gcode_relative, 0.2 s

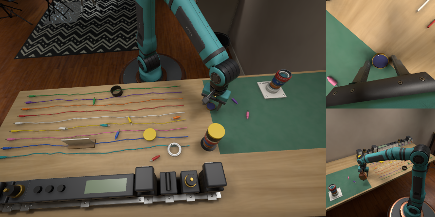R 544 358 776, 0 0 -100, -49 -87 0, 60. Base. Camera 961 160 1432, -52 -5 -85, -2 100 -5

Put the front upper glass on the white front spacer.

G4 P0
